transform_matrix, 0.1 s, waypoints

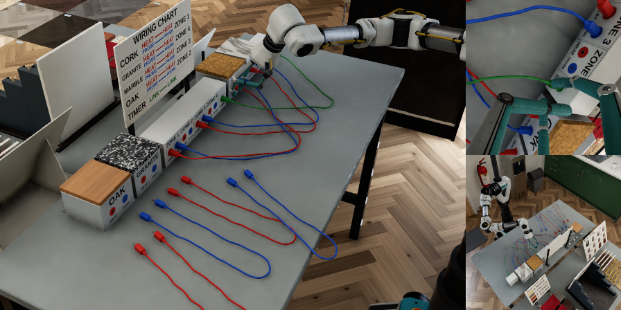R 747 -246 78, 46 -5 -88, 88 -10 47, 39, tips 0 37 173, 18 10 199, -17 10 199. Base. Camera 284 1056 936, 27 -73 -62, -94 -35 0
matrix: 0.108 0.880 0.463 0.747 0.994 -0.095 -0.051 -0.246 -0.001 0.466 -0.885 0.078; gripper: 0.039; thumb: 0.000 0.037 0.173; index: 0.018 0.010 0.199; middle: -0.017 0.010 0.199
base: 0.000 0.000 0.000

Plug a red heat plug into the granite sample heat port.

matrix: 0.119 0.884 0.452 0.744 0.993 -0.107 -0.054 -0.246 0.001 0.455 -0.890 0.082; thumb: 0.000 0.037 0.172
base: 0.000 0.000 0.001
